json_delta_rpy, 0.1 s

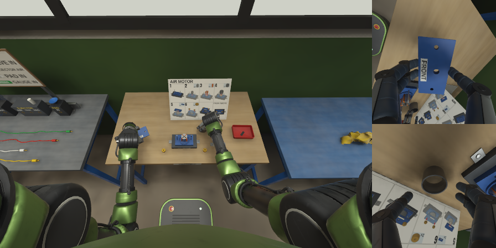R 632 -126 70, 24 24 -94, -71 70 0, 86, tips 0 -52 146, 12 51 147, -12 51 147. L 499 282 172, 32 5 -95, 85 42 31, 53, tips 0 35 145, 12 -35 146, -12 -35 146. Base. Head 0 58. Camera 102 1 927, 53 0 -85, 0 -100 0

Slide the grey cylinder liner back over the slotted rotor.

{"right": {"position": {"x": 0.0, "y": 0.2, "z": -5.8}, "grip": 0.60, "thumb": {"thumb_x": 0.0, "thumb_y": 7.9, "thumb_z": 0.3}, "index": {"index_x": 0.0, "index_y": -7.6, "index_z": 0.0}, "middle": {"middle_x": 0.0, "middle_y": -7.7, "middle_z": 0.2}}, "left": {"grip": 0.31}}
